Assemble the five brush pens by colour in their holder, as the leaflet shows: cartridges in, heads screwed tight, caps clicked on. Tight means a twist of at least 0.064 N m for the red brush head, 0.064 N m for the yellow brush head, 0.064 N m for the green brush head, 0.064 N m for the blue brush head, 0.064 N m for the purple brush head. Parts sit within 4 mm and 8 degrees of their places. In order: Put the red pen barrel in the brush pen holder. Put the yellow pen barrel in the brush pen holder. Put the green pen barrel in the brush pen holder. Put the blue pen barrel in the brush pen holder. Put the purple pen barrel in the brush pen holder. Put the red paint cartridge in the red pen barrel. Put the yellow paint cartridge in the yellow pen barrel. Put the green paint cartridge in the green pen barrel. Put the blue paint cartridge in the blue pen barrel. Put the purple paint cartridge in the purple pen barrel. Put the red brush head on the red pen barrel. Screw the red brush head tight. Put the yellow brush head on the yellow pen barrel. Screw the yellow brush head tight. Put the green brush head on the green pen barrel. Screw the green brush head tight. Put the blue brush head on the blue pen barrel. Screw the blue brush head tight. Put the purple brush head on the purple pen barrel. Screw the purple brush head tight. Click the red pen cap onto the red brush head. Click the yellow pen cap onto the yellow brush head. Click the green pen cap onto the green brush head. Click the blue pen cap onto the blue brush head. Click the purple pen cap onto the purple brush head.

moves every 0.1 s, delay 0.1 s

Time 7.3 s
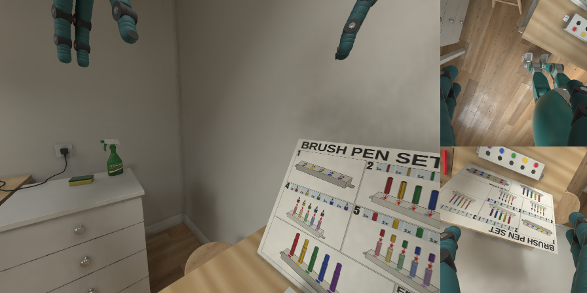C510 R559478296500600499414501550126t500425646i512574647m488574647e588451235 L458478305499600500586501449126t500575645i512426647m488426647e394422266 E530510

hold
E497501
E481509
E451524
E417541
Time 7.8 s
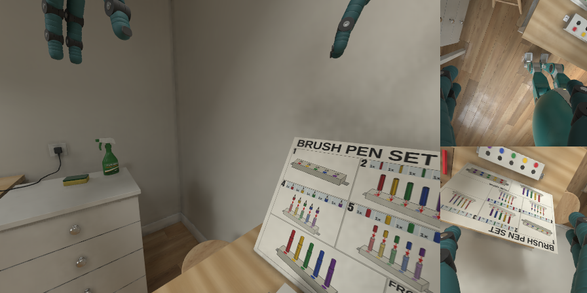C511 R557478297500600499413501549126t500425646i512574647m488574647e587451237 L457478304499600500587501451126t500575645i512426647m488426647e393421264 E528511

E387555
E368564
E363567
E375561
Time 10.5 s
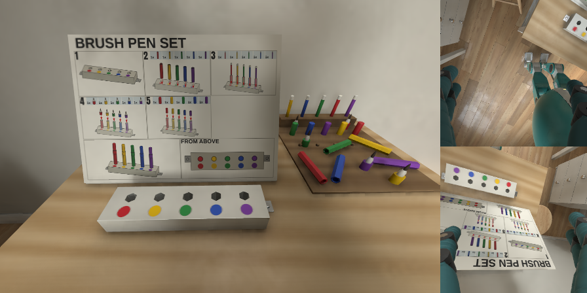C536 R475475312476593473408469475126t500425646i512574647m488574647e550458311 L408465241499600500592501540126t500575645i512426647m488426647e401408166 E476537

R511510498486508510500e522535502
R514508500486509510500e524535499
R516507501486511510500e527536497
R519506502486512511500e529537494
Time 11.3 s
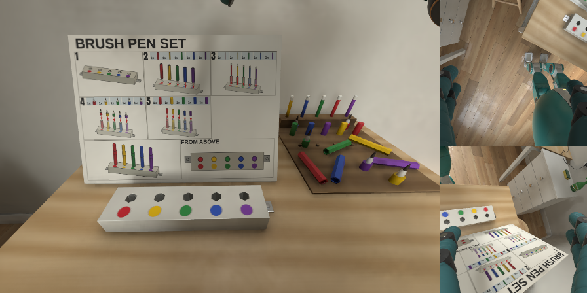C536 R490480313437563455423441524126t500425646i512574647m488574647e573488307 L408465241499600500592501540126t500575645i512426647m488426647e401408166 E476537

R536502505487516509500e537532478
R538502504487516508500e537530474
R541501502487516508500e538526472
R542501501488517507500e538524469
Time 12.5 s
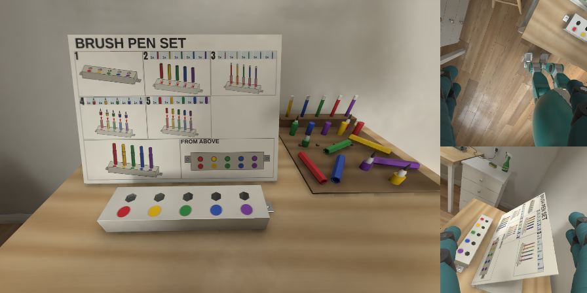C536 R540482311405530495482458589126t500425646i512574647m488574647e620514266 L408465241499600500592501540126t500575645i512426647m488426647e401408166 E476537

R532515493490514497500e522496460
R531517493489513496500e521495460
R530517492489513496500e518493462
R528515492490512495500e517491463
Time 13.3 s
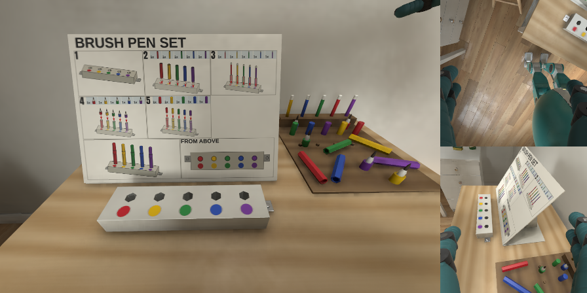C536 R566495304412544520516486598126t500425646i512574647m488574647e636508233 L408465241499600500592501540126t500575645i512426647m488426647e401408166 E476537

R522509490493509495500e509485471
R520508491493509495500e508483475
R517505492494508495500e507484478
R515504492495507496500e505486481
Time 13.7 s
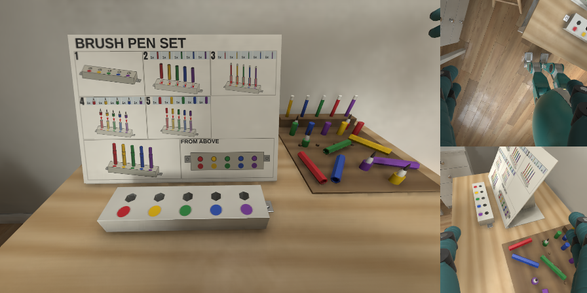C536 R575499300419552528529494596126t500425646i512574647m488574647e640501220 L408465241499600500592501540126t500575645i512426647m488426647e401408166 E476537

R514505492496506496500e504487482
R512504493496505497500e503488485
R511502494497505497500e502489487
R508502495497504497500e502490489
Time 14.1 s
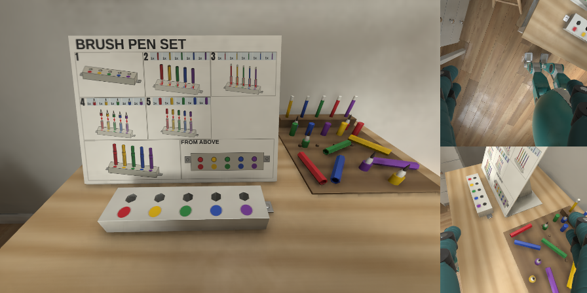C536 R580501297424558531536498593126t500425646i512574647m488574647e642496213 L408465241499600500592501540126t500575645i512426647m488426647e402408166 E476537

R506501496498503498500e502491491
R505501497498502499500
R504500498499501499500
hold
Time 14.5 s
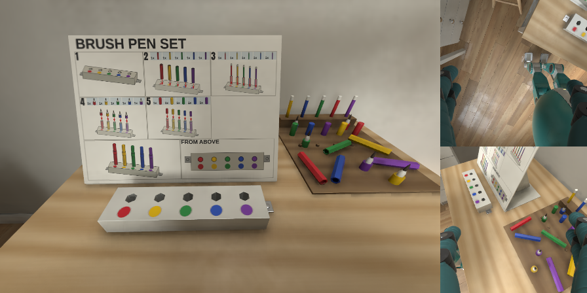C536 R584501295428561532541500591126t500425646i512574647m488574647e642492209 L408465240499600500592501540126t500575645i512426647m488426647e402408166 E476537

hold
hold
R500500511499500499500
R499500525499500497500
R498500541498500495500
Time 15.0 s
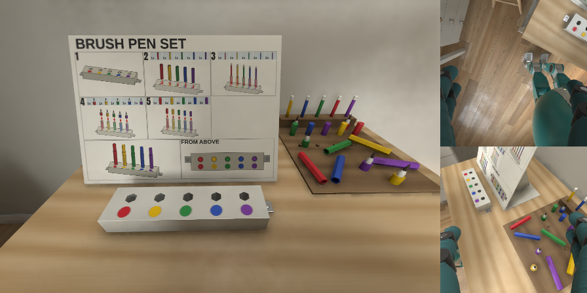C536 R584501297428562532541500591126t500425646i512574647m488574647e643491210 L408465240499600500592501540126t500575645i512426647m488426647e402408166 E476537

R498499553497500494500
R498499559497501493500
R498499560497501493500
R498499558498500493500e493462555
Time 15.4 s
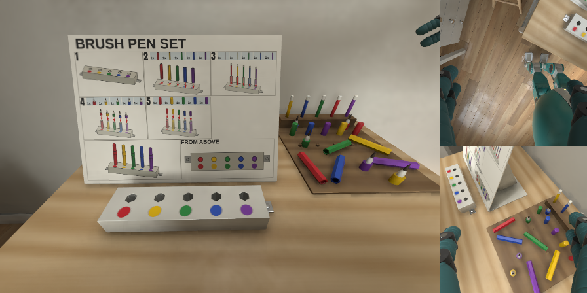C536 R583502318434569529541501591126t500425646i512574647m488574647e646481233 L408465241499600500592501540126t500575645i512426647m488426647e402408166 E476537

R498499553498500494500
R499499540499501495500
R500498527500501497500
R500500513
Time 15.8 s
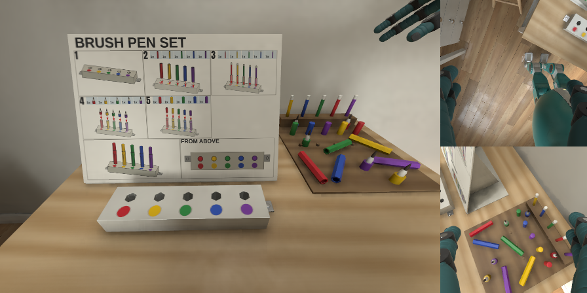C536 R583501339440576526541500591126t500425646i512574647m488574647e642466254 L408465241499600500592501540126t500575645i512426647m488426647e401408166 E476537

hold
hold
hold
R499506496499492497500t500508500i500492500m500492500 L499500500
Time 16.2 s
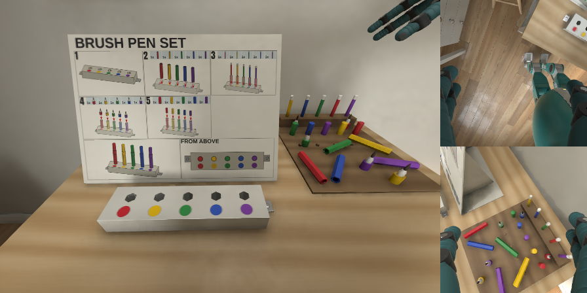C536 R583501343441576527541500591126t500425646i512574647m488574647e641464256 L408465240499600500592501540126t500575645i512426647m488426647e401408166 E476537

R497512491498482494500t500512500i500488500m500488500 L498500499e495504500
R495516489497476492500t500511500i500489500m500489500 L496501499e492507499
R494518487498473491500t500508499i500490499m500490499 L495501499e493507499
R494518485499472490500t500507500i500489500m500489500 L495501499
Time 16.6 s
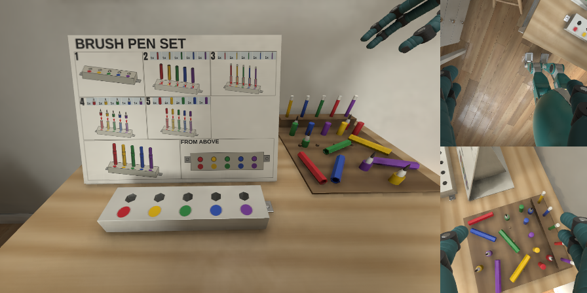C536 R582506339442581511520500598109t500436646i512562647m488562647e638459261 L407465240499600500592501540126t500575645i512426647m488426647e399410166 E476537

R495518485500472490500t500506500i500489500m500489500e490505519 L496499498e498502500
R494518485500471490500t500506500i500488500m500488500 L496499498e498502498
R490521483501469490500t500507500i500489500m500489500 L495500498
R487522483503468490500t500508500i500489500m500489500 L494501498
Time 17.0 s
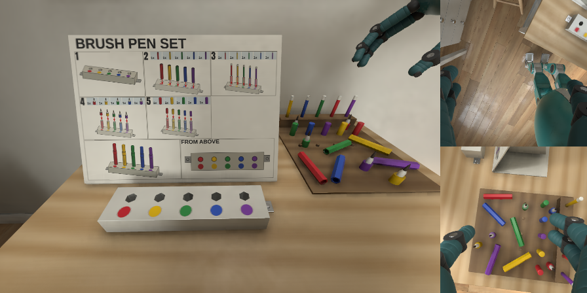C536 R580514332455589488477501597088t500444646i512549647m488549647e634460269 L406465240499600500592501540126t500575645i512426647m488426647e398411165 E476537

R485521484505468490500t500508500i500488500m500488500 L493500498
R483522483506468490500t500509500i500488500m500488500 L493500498
R482522483507468491500t500509500i500488500m500488500 L494500498
R479522484507468492500t500509500i500488500m500488500 L494500498
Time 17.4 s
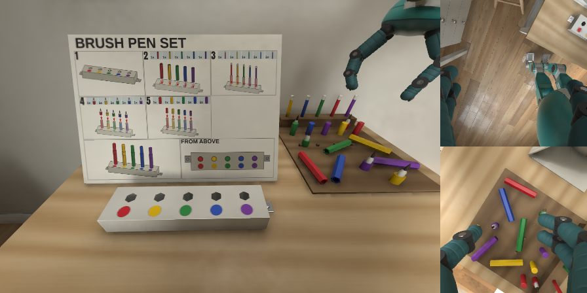C536 R575522326474594478440502580068t500452646i512537647m488537647e630468276 L403465239499600500592501540126t500575645i512426647m488426647e397413165 E476537

R477522484508467493500t500511500i500489500m500489500 L494500498
R475521484509468494500t500512500i500494500m500494500 L494500498
R474522483510468495500t500512500i500496500m500496500 L495500498
R474523483510468497500t500506500 L495500498
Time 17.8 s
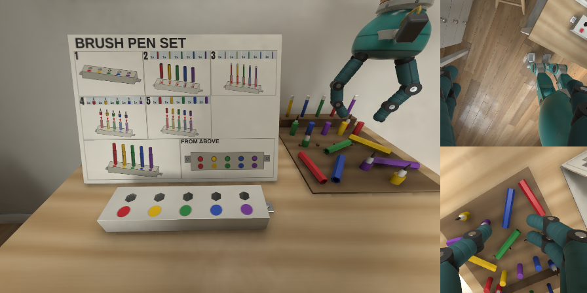C536 R565533318498599483407504537039t500467646i512523647m488523647e625476281 L400465238499600500592501540126t500575645i512426647m488426647e396414164 E476537

R476526484510469498500t500506498i500494498m500494498 L495500498
R480527487508474499500t500504500i500499500m500499500 L496500498
R488525493505485500500t500505499i500497499m500497499 L497500499
R496519497t500510497i500494498m500494498 L498500500
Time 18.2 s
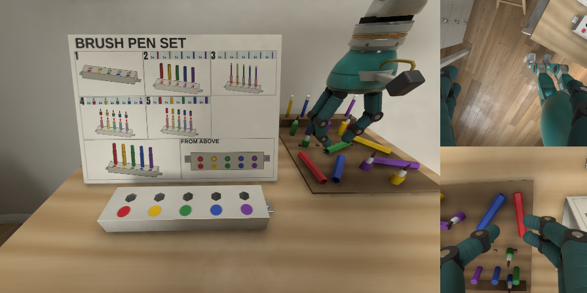C536 R555543312506600498400506494027t500475645i512519646m488519646e621484284 L398465237499600500592501540126t500575645i512426647m488426647e395415163 E476537

R500510499500499500500t500501500i500502500m500502500 L499500500
Ri500504501m500504501
hold
Rt500499501
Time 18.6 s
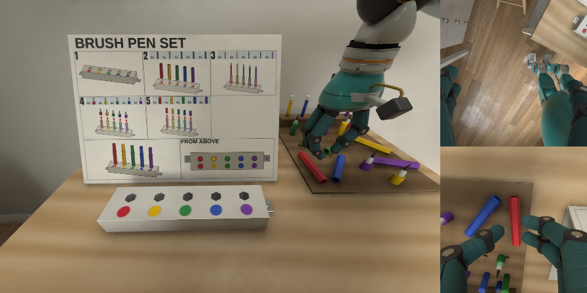C536 R554549311506600500401506489023t500479645i512519646m488519646e620487284 L397465237499600500592501540126t500575645i512426647m488426647e395416163 E476537

R500505500
R501516500501500501500
R501526500
R500528499
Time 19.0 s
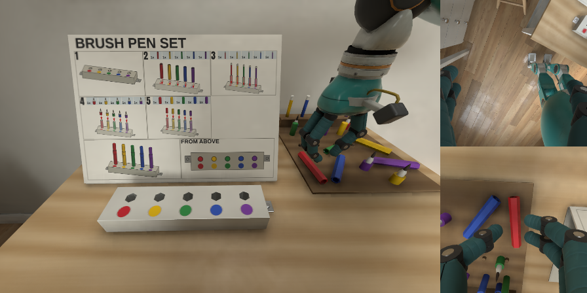C536 R554552311505600501401505489026t500478646i512521646m488521646e621488283 L397465237499600500592501540126t500575645i512426647m488426647e395416163 E476537

R500525499
R500518500500500500500
R500510500
R500504500
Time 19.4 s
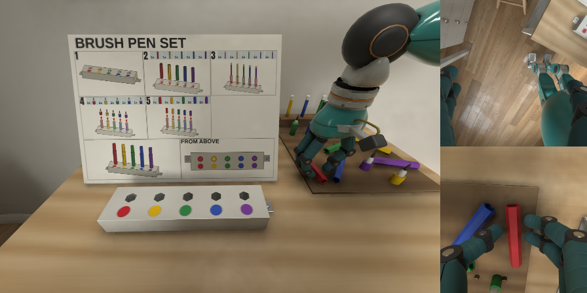C536 R554562311505600501401505489026t500478646i512521646m488521646e620494282 L397465237499600500592501540126t500575645i512426647m488426647e395416163 E476537

R500501500
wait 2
R500501500t500505500i500496500m500495500
R500502500
Rt500505500i500496500
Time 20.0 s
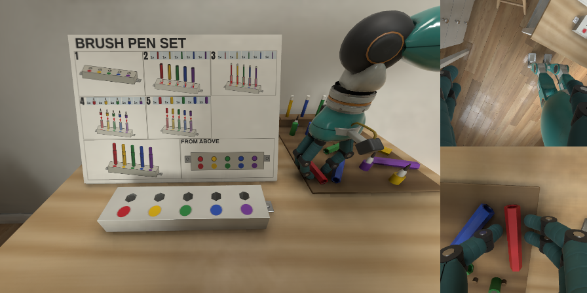C536 R554563311505600501401505489024t500479646i512520646m488520646e620494282 L397465237499600500592501540126t500575645i512426647m488426647e395416163 E476537

Rt500505500i500496500m500495500
Rt500505500i500496500
Rt500500499i500496500m500501500
Rt500503498i500499499m500498499
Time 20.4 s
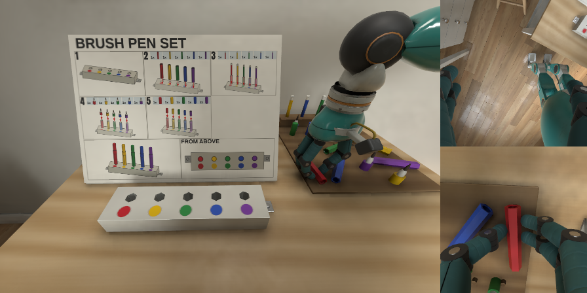C536 R554563311504600501401504489015t500484646i512516647m488516647e620494282 L397465237499600500592501540126t500575645i512426647m488426647e395416163 E476537

Rt500506498i500497499m500496499
Ri500498499
Rm500496499
Ri500497499
R501501500
R501494500
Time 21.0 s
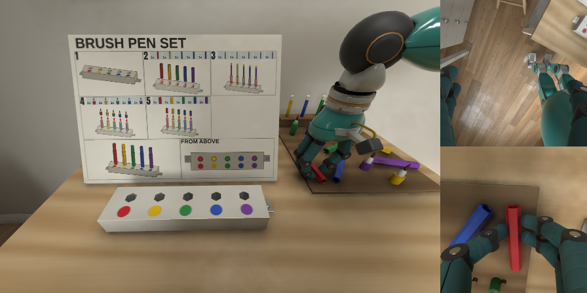C536 R554563311505600501401505489014t500485646i512516646m488516646e620494282 L397465237499600500592501540126t500575645i512426647m488426647e395416163 E476537

R500485500499501500500
R499471500495504500500
R498463498489509499500
R496469498482516500500
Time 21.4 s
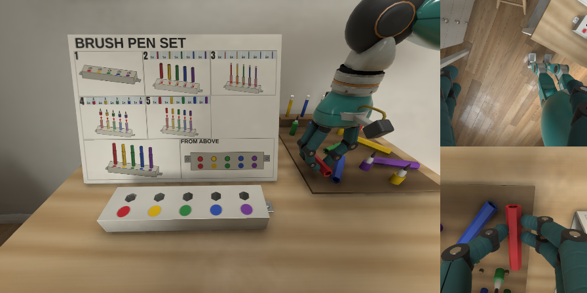C536 R554554311505600496400504493014t500486646i512516646m488516646e620491283 L398465237499600500592501540126t500575645i512426647m488426647e395416163 E476537

R496481497475521501500
R496489496472523504500
R496492496473524506500
R497493496474524508500
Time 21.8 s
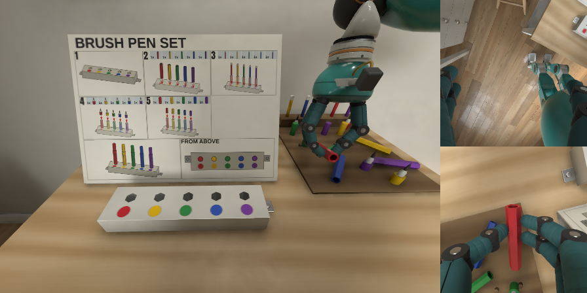C536 R552546308494592460403504523014t500486646i512516646m488516646e616491287 L397465237499600500592501540126t500575645i512426647m488426647e395416163 E476537

R497494495475524510500
R496495495476525512500
R494495494478525514500
R491495494481527515500
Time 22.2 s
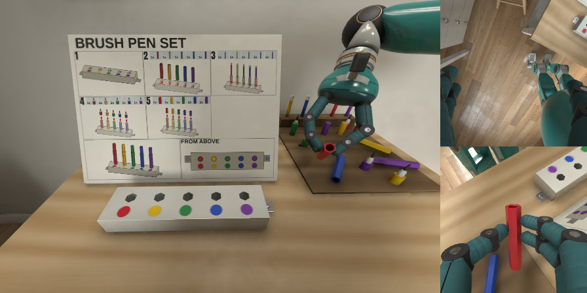C536 R550543306462569438417503555014t500486646i512516646m488516646e617495284 L397465237499600500592501540126t500575645i512426647m488426647e395416163 E476537

R489496493484528516500
R486497493487529517500
R483497493490530517500
R476497492492531518500
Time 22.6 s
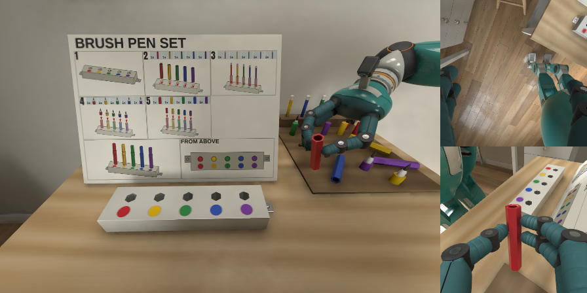C536 R543540303424542450446502584014t500486646i512516646m488516646e624502271 L397465237499600500592501540126t500575645i512426647m488426647e395416163 E476537

R468496491493530518500
R455496490495524516500e498529463
R443497489498517513500e487530479
R437497489499510509500
